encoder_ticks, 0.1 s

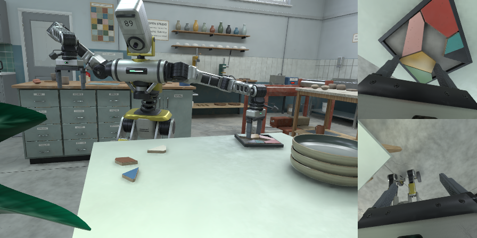R joints -17 131 32 125 -52 76 -132, 325 -240 240, 0 0 -100, 0 -100 0, 110. L joints 111 125 -110 97 -102 89 30, 157 620 33, 0 0 -100, 83 -56 0, 90. Torso joints 312. Base. Camera 1323 450 341, -96 -17 -21, -18 98 3
1860,3540,2416,3471,1459,2912,546,110,3312,3471,791,3147,888,3056,2387,90,312,0,0,2048

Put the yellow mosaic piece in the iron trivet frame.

1860,3540,2416,3471,1459,2912,546,110,3312,3475,792,3152,884,3051,2388,100,313,0,0,2048
